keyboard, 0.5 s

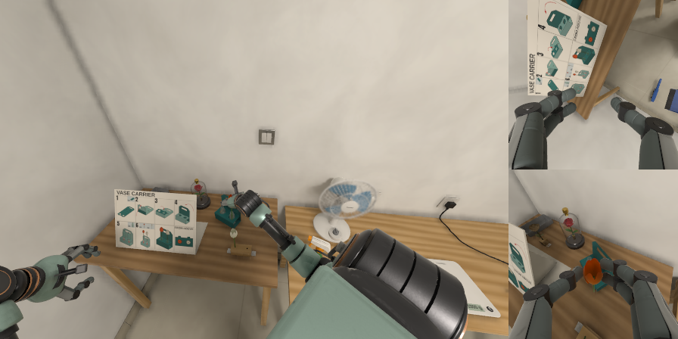R -105 568 565, -37 61 70, 89 1 46, 23, tips 0 -22 145, 12 17 146, -12 18 147. L -471 510 235, -8 82 57, 19 58 -79, 50, tips 0 34 145, 12 -33 146, -12 -33 146. Base. Head -43 35. Camera 829, 0 58 82, 100 0 0

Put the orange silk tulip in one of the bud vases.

R> a64 r13 w84 i1 e15 x3 L> x1
